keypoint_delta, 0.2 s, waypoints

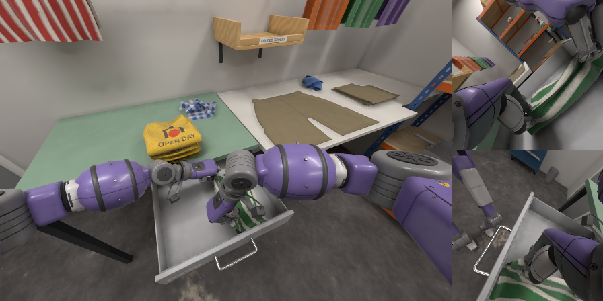R 14 479 179, 37 92 9, -90 38 -22, 0, tips 16 34 124, 21 47 125, 4 46 125, -13 47 122. L -41 501 348, 29 91 30, -87 38 -31, 0, tips 15 -33 123, 21 -47 125, 3 -45 124, -12 -47 122. Base. Head 0 45. Camera 1250, 0 71 71, 100 0 0

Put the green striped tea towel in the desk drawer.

R486516495502499500502499501t503532485i498480489m502490494r500500500 L491509496501498501501498501t504468485i498520490m502508495r500500500 B500500500
